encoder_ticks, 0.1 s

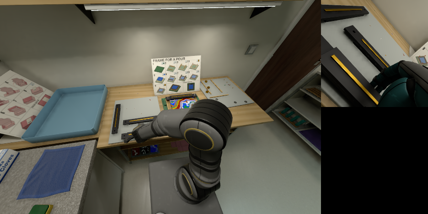R joints -13 9 34 137 -80 31 115, 354 213 36, 0 0 -100, 100 1 0, 33, tips 13 15 105, 18 61 105, 3 62 105. Torso joints 584. Base. Head -9 49. Camera 17 148 654, 65 -10 -75, -15 -99 0
1901,2153,2438,3612,1139,2401,3360,33,13,15,105,18,61,105,3,62,105,584,0,0,2048,1950,2602

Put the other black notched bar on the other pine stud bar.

1909,2127,2444,3609,1194,2395,3306,18,12,22,104,18,58,104,2,61,105,584,0,0,2048,1951,2601
